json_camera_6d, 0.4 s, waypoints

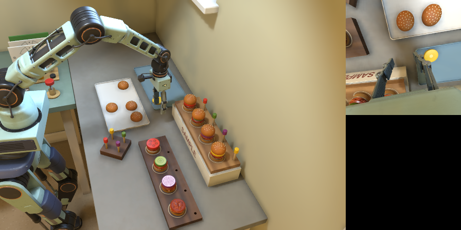R -61 -46 1454, -3 72 69, -44 -63 64, 66. Base. Camera 1044, 4 -73 -69
{"arm": {"position": [-0.061, -0.046, 1.454], "rotation": [-0.896, 0.286, -0.340, -0.444, -0.627, 0.640], "gripper": 0.066}, "base": [0.000, 0.000, 0.000]}

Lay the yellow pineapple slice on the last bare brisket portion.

{"arm": {"position": [-0.074, -0.107, 1.545], "rotation": [-0.932, 0.227, -0.283, -0.361, -0.653, 0.666], "gripper": 0.066}, "base": [0.000, 0.000, 0.000]}
